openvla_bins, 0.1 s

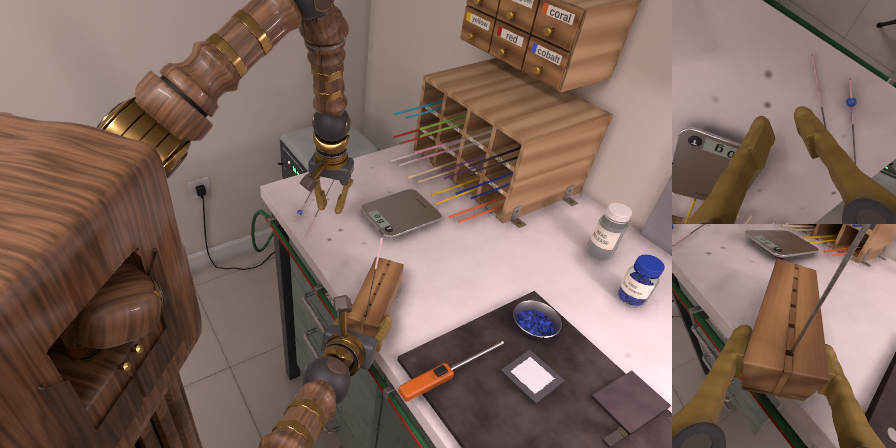R 56 176 942, 34 -28 90, 93 25 -27, 60. L -11 -44 1126, -1 73 69, -95 -22 22, 22. Camera 779, 1 -76 -66

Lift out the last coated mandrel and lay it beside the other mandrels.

128 128 128 128 128 128 129 134 134 115 115 125 132 56
